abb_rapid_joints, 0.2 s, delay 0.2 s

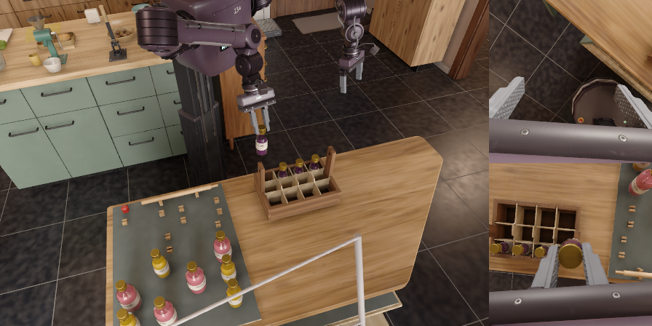R joints 129 38 -121 136 -76 -3 27, 408 -180 345, 34 -17 -92, -42 -91 1, 27. L joints 116 65 -124 112 -70 0 -47, 473 314 282, 17 0 -99, -3 -100 0, 110. Torso joints 891. Base. Camera 947 -859 1070, -48 52 -71, 77 64 -5
T_ROB_R: MoveAbsJ [129.1,37.5,-121.1,135.6,-75.5,-2.6,26.9], vmax, fine, tool0;
T_ROB_R: g_MoveTo 26.8;
T_ROB_L: MoveAbsJ [116.2,64.7,-123.7,111.6,-69.8,-0.2,-47.1], vmax, fine, tool0;
T_ROB_L: g_MoveTo 110.0;
Set_torso [890.9];
Set_base [0.0,0.0,0.0];

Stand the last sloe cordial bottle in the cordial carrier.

T_ROB_R: MoveAbsJ [121.6,25.3,-123.5,132.8,-69.9,-9.9,33.1], vmax, fine, tool0;
T_ROB_R: g_MoveTo 0.0;
T_ROB_L: MoveAbsJ [116.3,64.5,-123.6,111.6,-69.9,-0.1,-47.0], vmax, fine, tool0;
Set_base [-0.1,0.1,0.0];
